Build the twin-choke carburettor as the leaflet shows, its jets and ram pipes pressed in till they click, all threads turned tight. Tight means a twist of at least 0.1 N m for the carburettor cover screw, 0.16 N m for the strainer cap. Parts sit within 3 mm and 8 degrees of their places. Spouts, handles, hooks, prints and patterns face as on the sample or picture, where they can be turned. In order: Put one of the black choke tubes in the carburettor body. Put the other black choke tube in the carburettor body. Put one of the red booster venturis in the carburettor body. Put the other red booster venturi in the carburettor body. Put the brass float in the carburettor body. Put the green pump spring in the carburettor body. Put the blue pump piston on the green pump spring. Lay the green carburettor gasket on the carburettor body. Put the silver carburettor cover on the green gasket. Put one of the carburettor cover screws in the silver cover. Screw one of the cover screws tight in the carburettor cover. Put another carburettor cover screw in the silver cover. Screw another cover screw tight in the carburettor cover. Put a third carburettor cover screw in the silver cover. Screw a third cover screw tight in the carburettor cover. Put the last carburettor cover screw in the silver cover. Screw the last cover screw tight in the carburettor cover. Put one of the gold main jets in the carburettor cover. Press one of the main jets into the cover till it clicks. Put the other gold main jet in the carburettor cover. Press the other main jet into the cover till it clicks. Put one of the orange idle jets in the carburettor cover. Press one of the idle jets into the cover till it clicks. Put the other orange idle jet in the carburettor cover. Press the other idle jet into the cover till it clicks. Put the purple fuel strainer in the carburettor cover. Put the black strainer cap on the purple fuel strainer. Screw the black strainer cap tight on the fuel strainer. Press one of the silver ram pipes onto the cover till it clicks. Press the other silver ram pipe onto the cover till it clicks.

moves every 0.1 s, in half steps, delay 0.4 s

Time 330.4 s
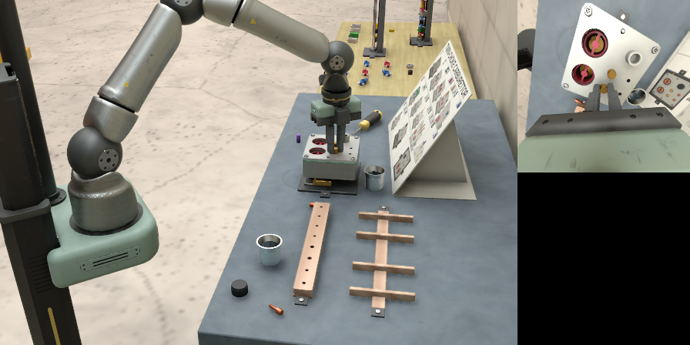C528 R540662585500600501595500532013e457570589

R500504500
R500496500
hold
R500494500
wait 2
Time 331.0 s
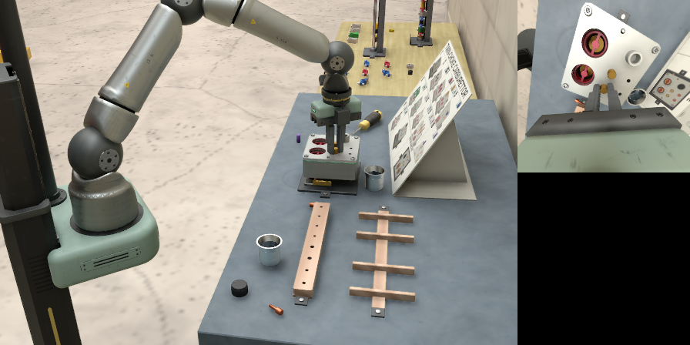C528 R540662585500600500595500532013e457570589

R500494500499500502510
R500494500500500500509
R500496500
hold
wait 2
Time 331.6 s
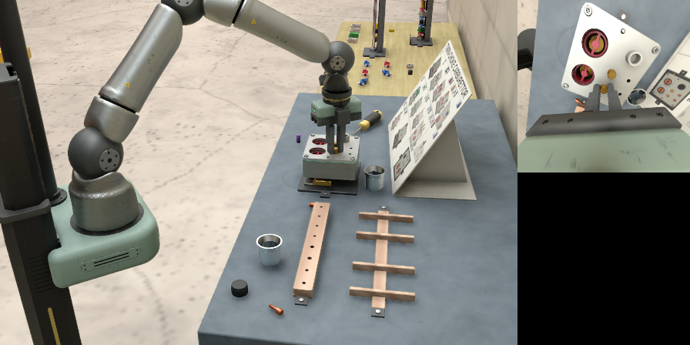C528 R541662585500600500595500532022e457570589

R500488500
R498476496500498500500
R486474481498488499500
R476482464498478499500
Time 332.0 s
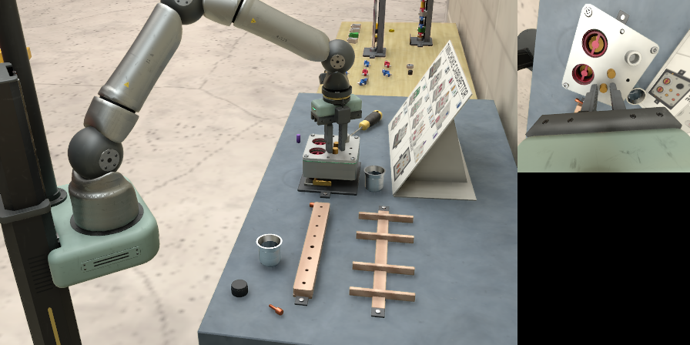C528 R541661585500600500595500532022e456570589

R468492451498470496500
R465500445498466496503
R465502445498466496500
R467502446497466498500
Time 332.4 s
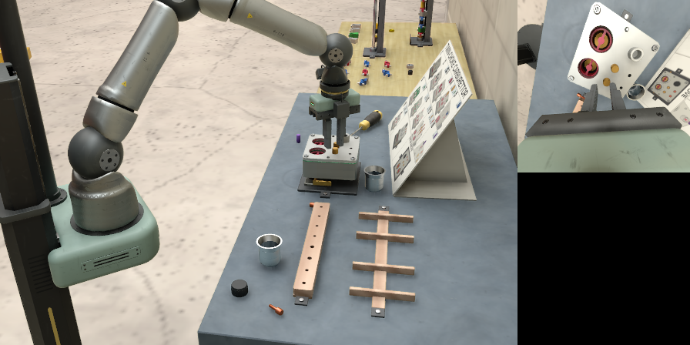C528 R539657582500600500593500538022e454567587

R465504448497466498500
R468508451497468498500e477482473
R473518458497468498500e485488480
R481528468495466497500
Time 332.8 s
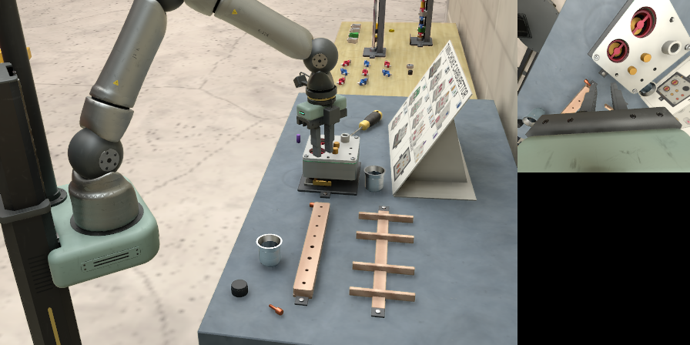C528 R531657570504600499580498560025e448560579

R489542480495466497500
R494554491497466498500
R498560496497468498500
R499558497497472498500
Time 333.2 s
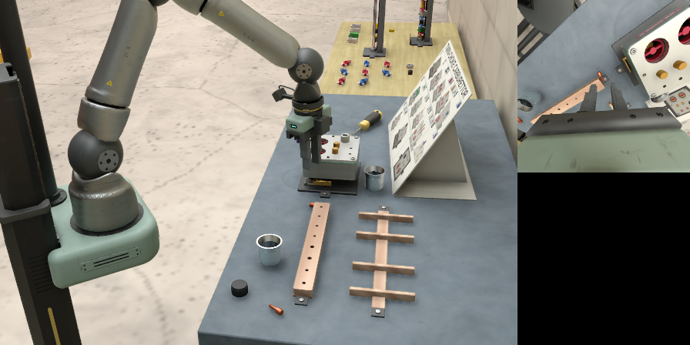C528 R524660560506600497562498578025e443556573

R500546500497482498500
R502532501
R500516500500498500500
hold
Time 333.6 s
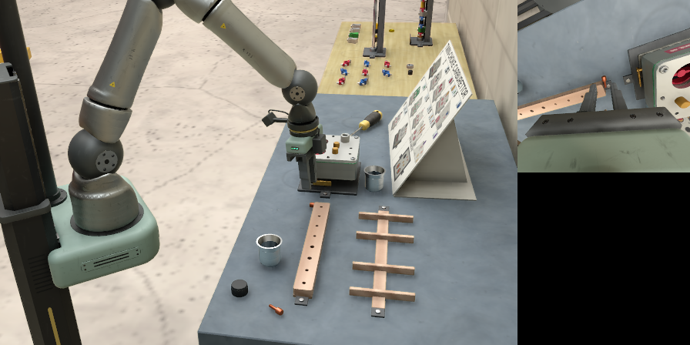C528 R523672558509600497540500591025e447557572

R500500500
hold
R502502501
R500510500500502500500
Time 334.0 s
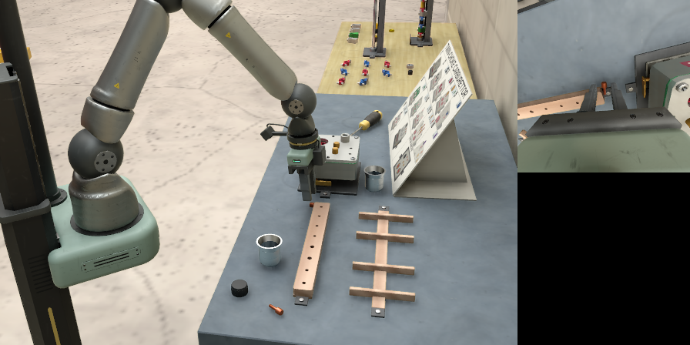C528 R523678558510599496535500594025e451559572

R500520500500504500500
R500522500
R500520500
R500516500
R500514500
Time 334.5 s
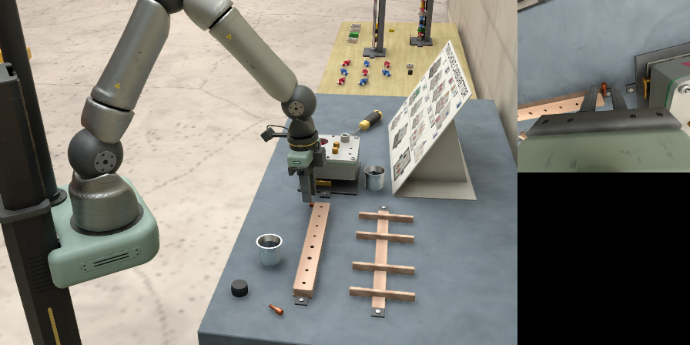C528 R523679558510599496536500593025e451560573

R500510500
hold
hold
R500500500500500500475
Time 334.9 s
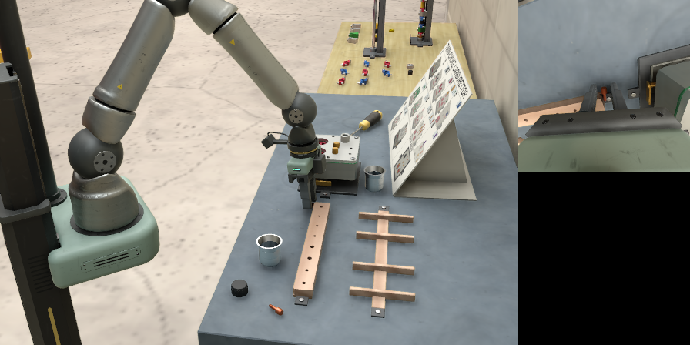C528 R523683558510599496537500593025e454561573

hold
hold
hold
hold
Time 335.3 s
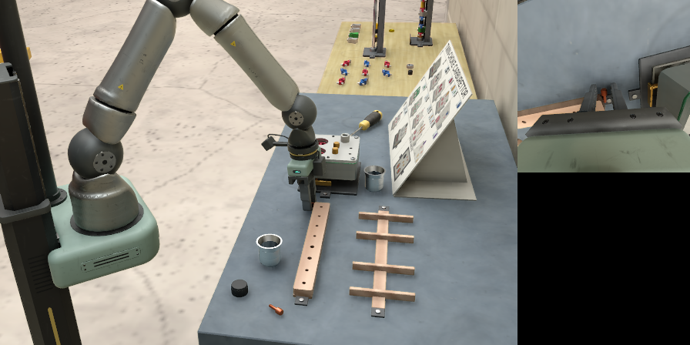C528 R523684558510599496537500593022e455562573

hold
R500486500502502501500
R499470502506504502500
R498462503517510504500
R498458506525516505500
R500456507530518509500
R499456509531518511500
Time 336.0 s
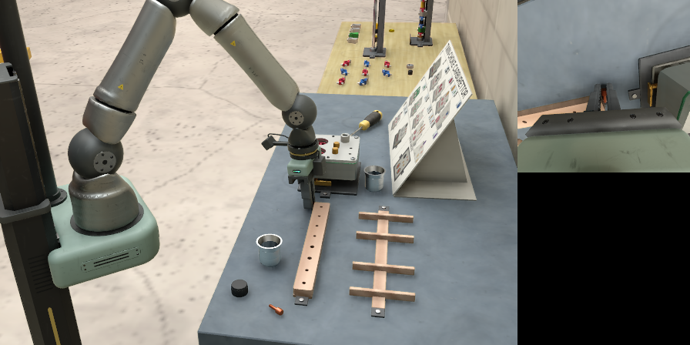C528 R523683558509599496537500593010e454562573

R498458506531518511500
R497456508528518512500
R500456507528518512500
R502458508529516515500
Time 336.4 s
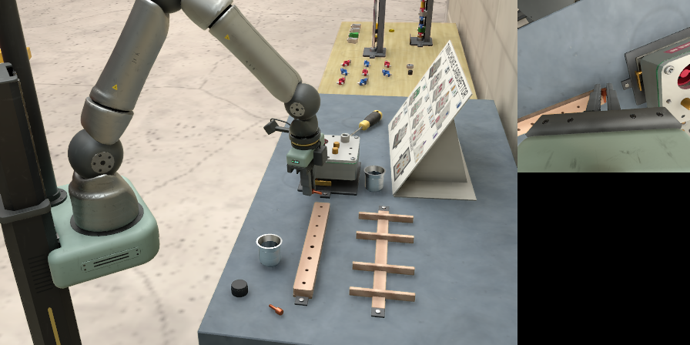C528 R523674559506599512547486587010e451558566

R504462512530516516500
R509470518530518516500
R514476522528516516500
R520482523526516518500
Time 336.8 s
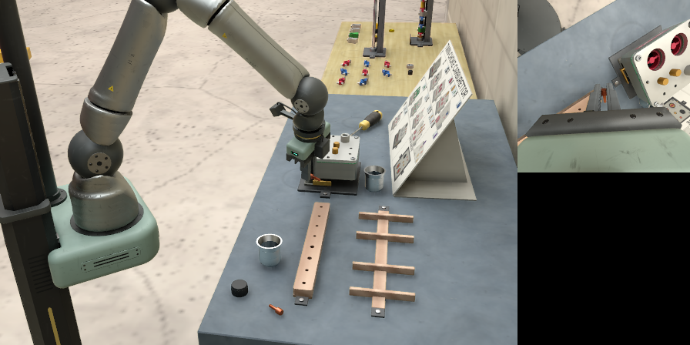C528 R523664561501594534560473575010e451556559

R524488528528514519500
R528494534528514519500
R531496533527514521500
R530494535527512521500e547534498
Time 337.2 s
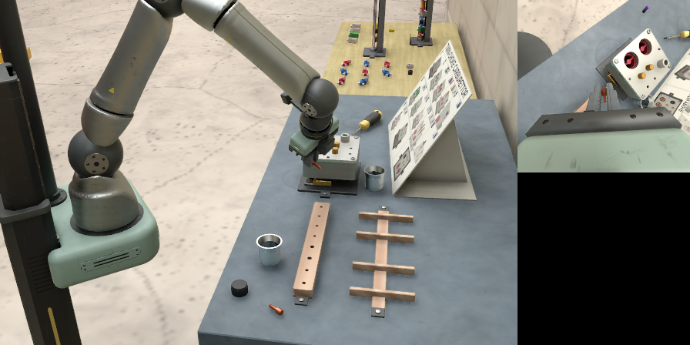C528 R525657565496584554572465560010e455558556

R529494532527512521500e544536499
R529494532526512522500
R529494532528510524500
R531494533528510524500
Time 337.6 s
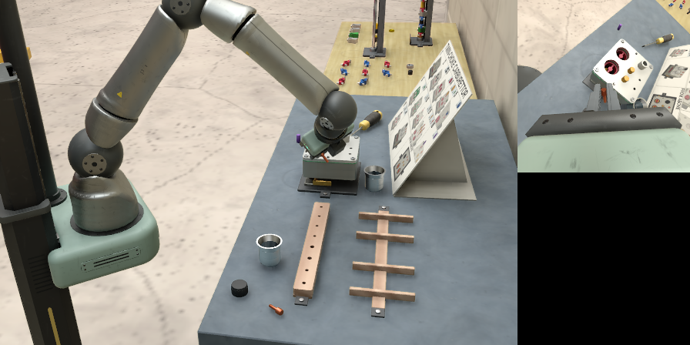C528 R531655571491570571583466544010e464564554

R532494531528510524500
R530494530525508524500
R530494530525506524500
R529492532526504525500
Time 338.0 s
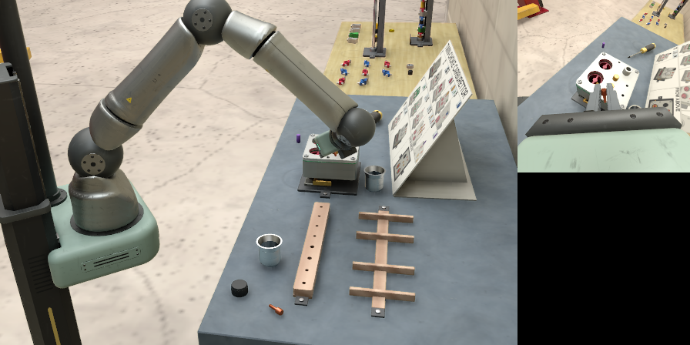C528 R537654579487552584592474530010e474573553

R530492530526504525500
R530494527525504524500
R521508519518502517500
R510518510509502508500
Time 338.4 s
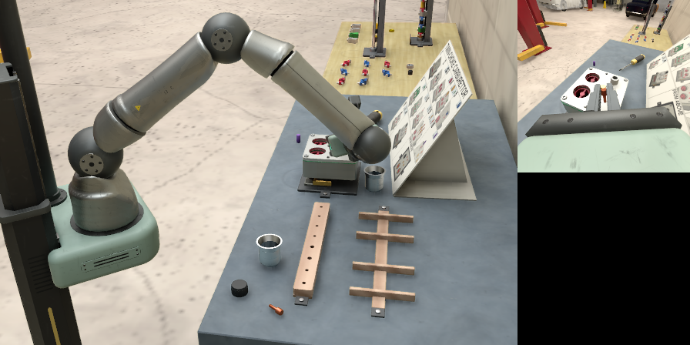C528 R544652585484531594597486521010e482582550

R502514504
hold
hold
hold
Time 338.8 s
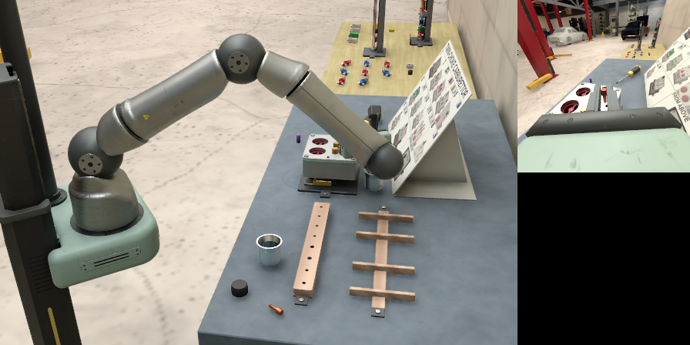C528 R550652591483512598598499518010e489592548

R500504500502500501500
R500508500504500501500
R500510500504500501500e506510485
R500510500e503506481
R501510498
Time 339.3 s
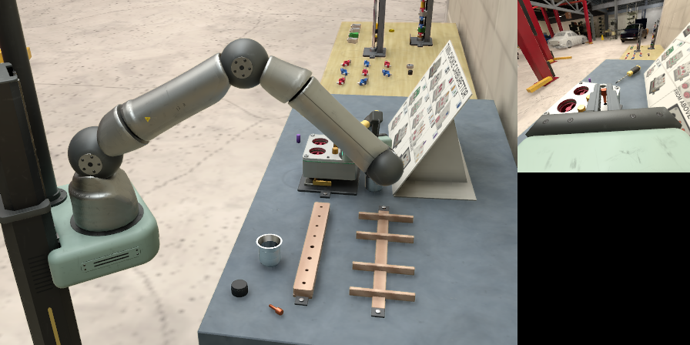C528 R551654591483510598599500517010e490593548

R500510500
hold
hold
hold
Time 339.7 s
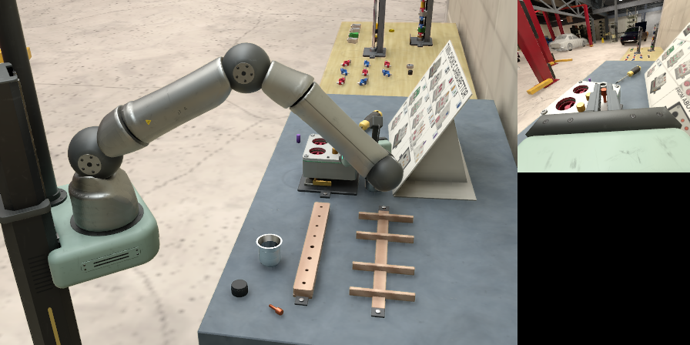C528 R551655592483508598599500517010e490595545

R500512500
R500522500
R500518500
R500506500500500500510
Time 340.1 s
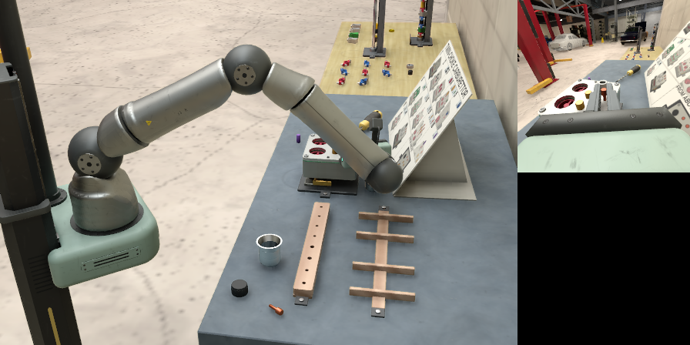C528 R551657592483508598599500517010e491595545

R500502500500500500509
hold
hold
hold
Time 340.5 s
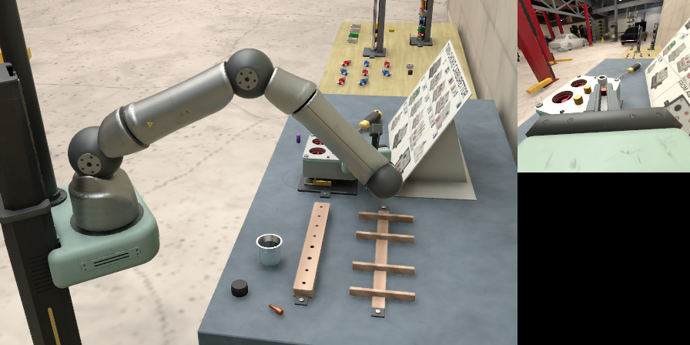C528 R551660592483508598599500517010e492597545

hold
R500500500485500497500
R500502500470500494500
R500500500466500494500
R501502498463500494500
R499500497463500494500
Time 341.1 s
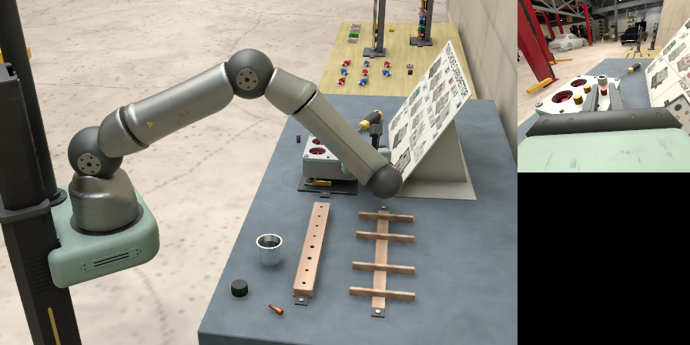C528 R551660592483508598599500517019e492598545

R498500499466500494500
R501502498466500494500
R502502501466500494500
R500502500466500494500
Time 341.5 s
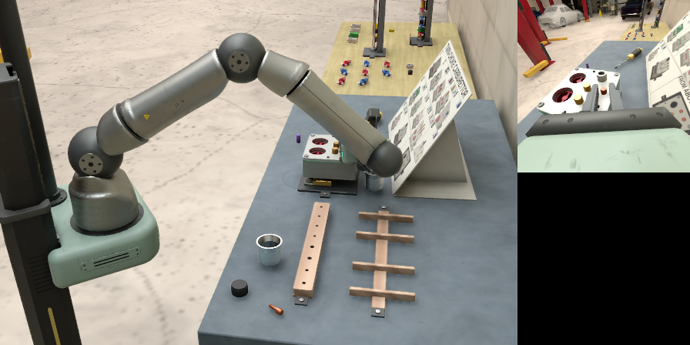C528 R551660591484532593599501517019e487589550

R500502500466500494500
R500502500464500492500
R500502500464500492500
R501502498466500494500
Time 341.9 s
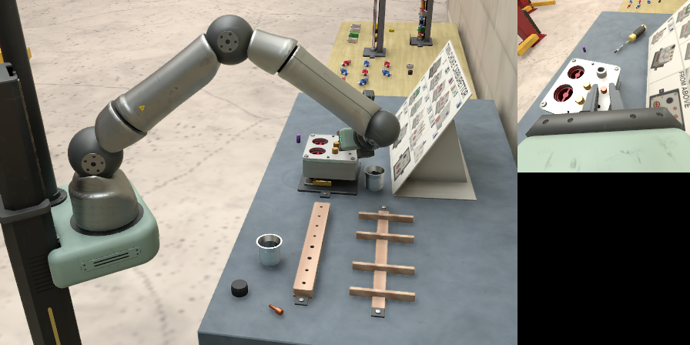C528 R551661591486556581599501517019e482582557

R499502497466500494500
R500502500466500494500
R500502500465500495500
R500502500463500494500e478498550
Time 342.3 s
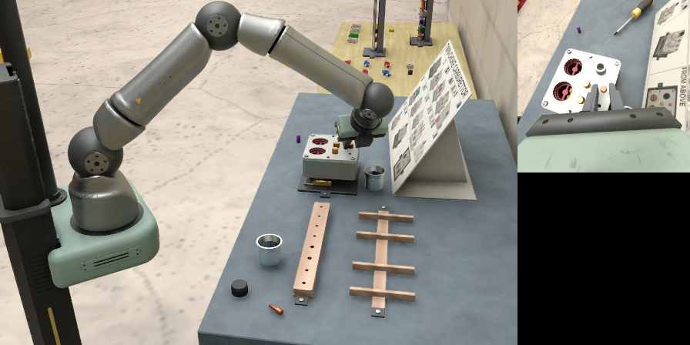C528 R551661591489577563599500516019e476577565

R500500500464500492500
R500502500466500494500
R501504498466500494500
R500502500466498494500
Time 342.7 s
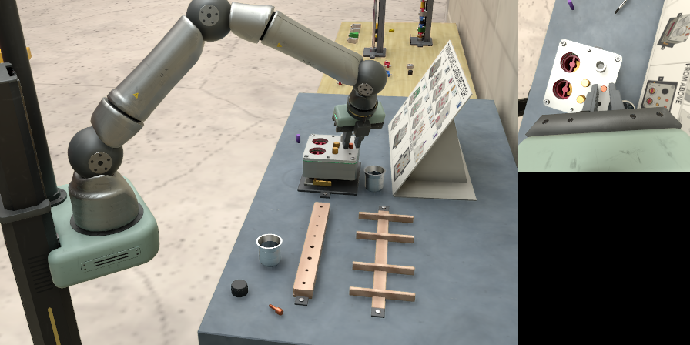C528 R551662591492591541599501516019e471575573

R500500500467500495500
R500500500479500495500
R500500500
hold
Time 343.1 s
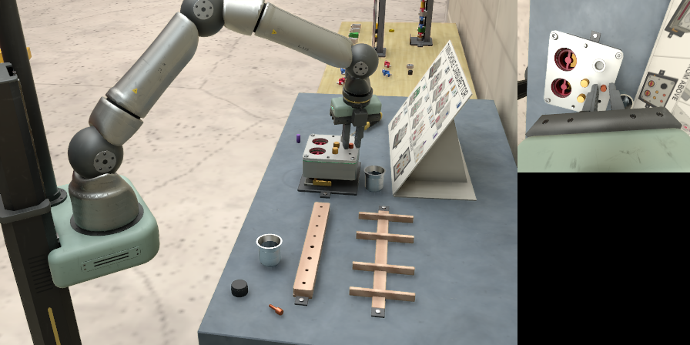C528 R551662590497599515599501516019e467575583

R500502500500500500481
hold
R500500500
hold
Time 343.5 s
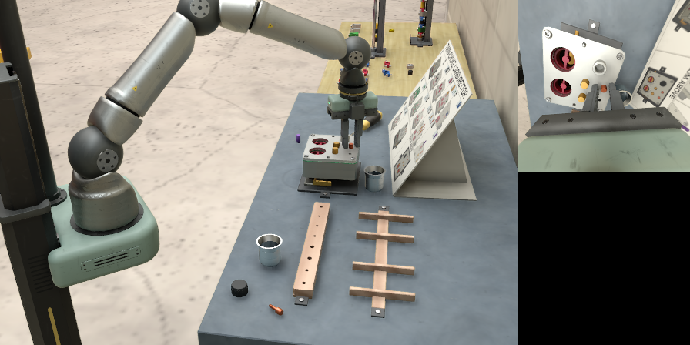C528 R551662591500600499599500517019e464577589

hold
R500504500
R500510500
R500516500
R500520500
R500524500
R500528500
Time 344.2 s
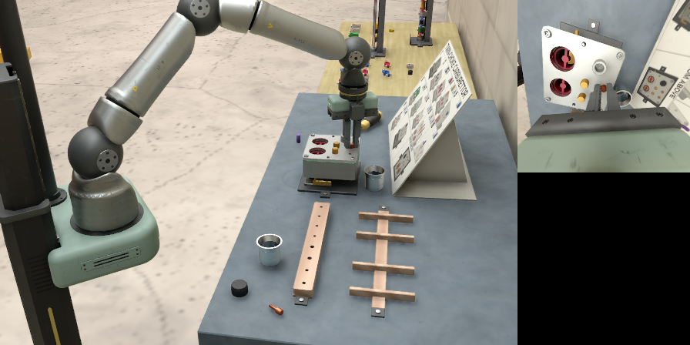C528 R551662590500600499599500517010e464577589

hold
hold
R500520500
R500512500
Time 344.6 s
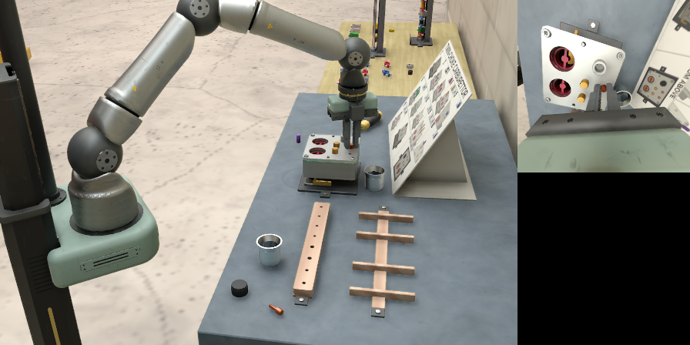C528 R551662590501600500599499517010e465577589

R500504500
R500498500
R500496500
hold
hold
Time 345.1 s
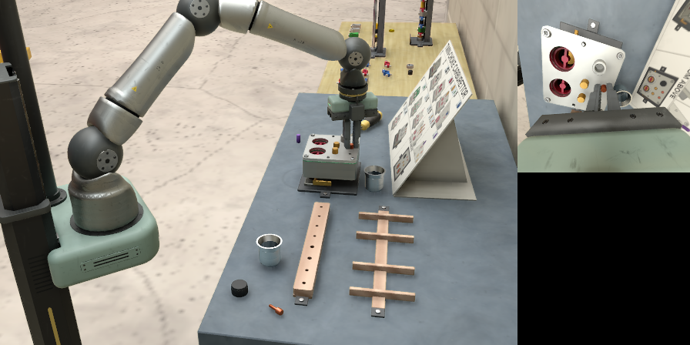C528 R551662590500600499599500517010e464577589

hold
hold
R500492500
hold
hold
R500492500500500500510
R500492500500500500509
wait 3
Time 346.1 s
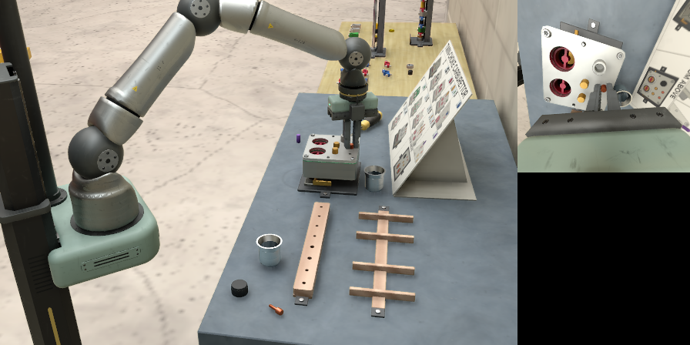C528 R551662590500600499599500517010e464577589

hold
hold
hold
R500502500
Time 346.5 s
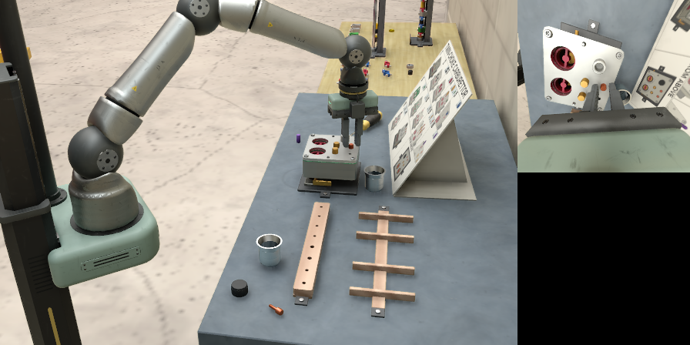C528 R551661590500600499599500517019e464576589

R500504500
R500504500
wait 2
R498486499
R497472493501500503500
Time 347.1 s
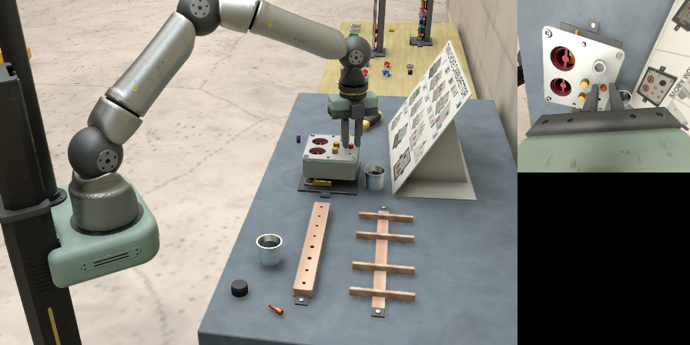C528 R551662590500600499599500517019e464576589

R486478464505496506500
R475494430509490508506
R467504410512488511500
R465508406514488512500
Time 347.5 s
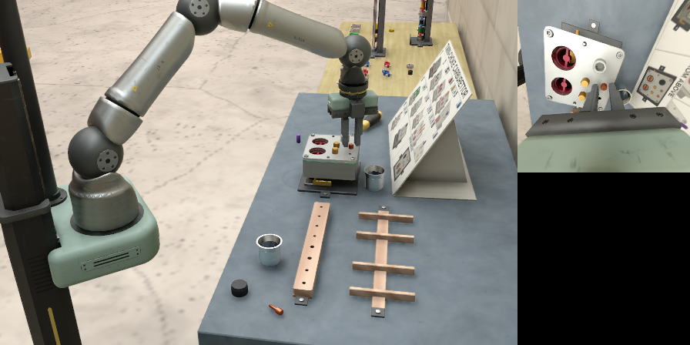C528 R551660590500600499599500517019e464576589

R463510402514488512500
R461510401514486512500
R463510402514486512500
R463510402514486512500e515500452
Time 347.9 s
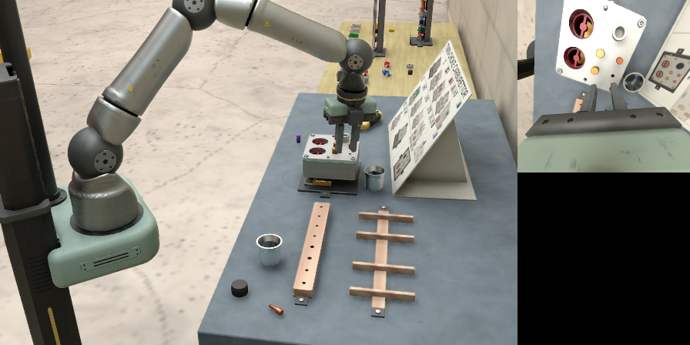C528 R545659575493600507597505524025e464571581

R463510402515488510500e517504454
R463510402515488510500
R464508400515488510500
R464508400515488510500
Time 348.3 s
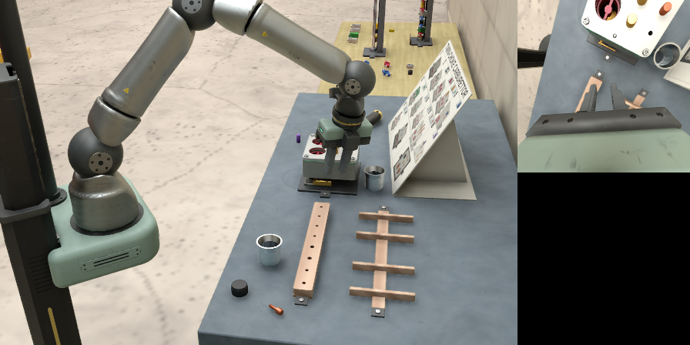C528 R536661553483597516593510535025e466568568

R464510400515488510500
R463510402516488508500
R463510402516488508500
R464508400516488508500
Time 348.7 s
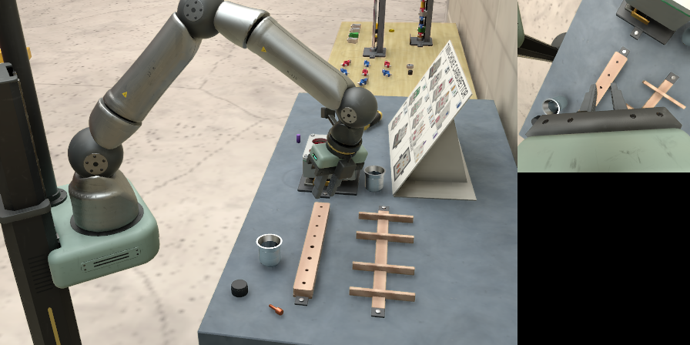C528 R527663531475593526589512544025e470569557

R463508402516488508500
R463508402517488507500
R463510402517488507500
R464510400517490507500
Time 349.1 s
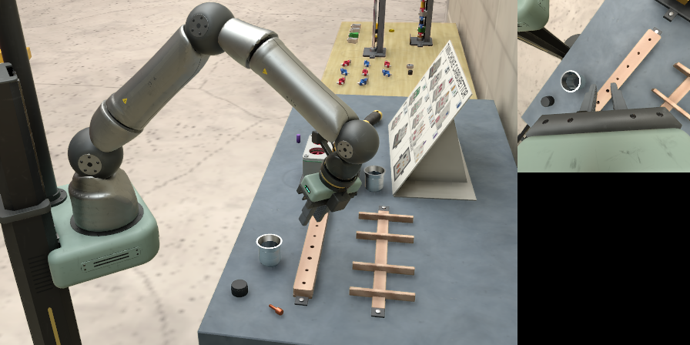C528 R519665509466588534583511554025e475574543

R464508400517490507500
R465510406517490507500
R471522422517490507500
R476536443515492506500
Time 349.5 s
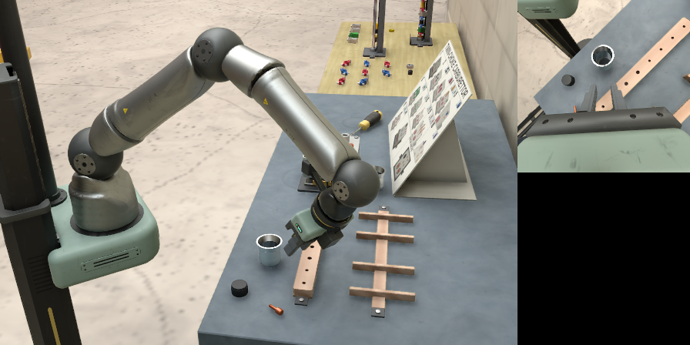C528 R510667488458580542578507563025e479582526

R487538469509494504500
R496532492
R502518501
R502508501500500500500
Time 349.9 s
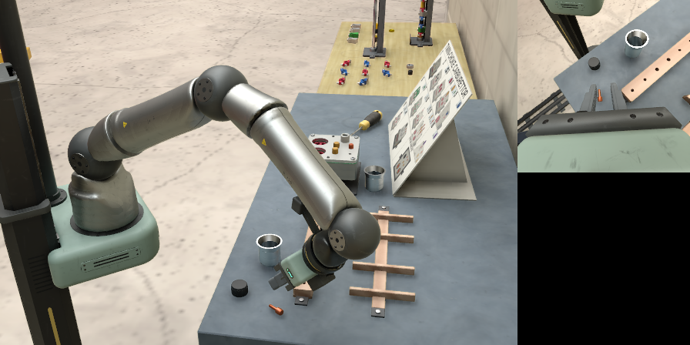C528 R503671469451572549573502569025e480594509

hold
hold
R500510500500498500500
R500520500502494501500
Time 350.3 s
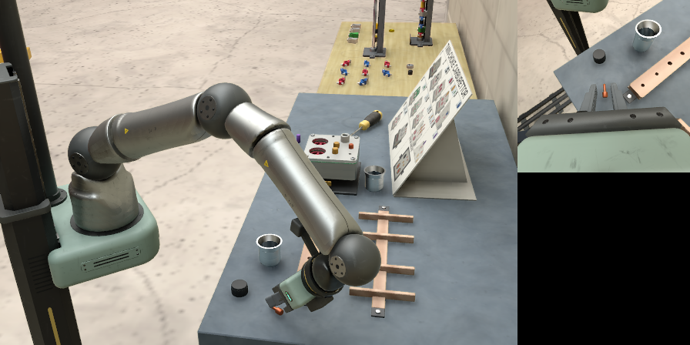C528 R502676466449570550571501570025e482601504

R500522500
R500518500
R500516500
R500516500
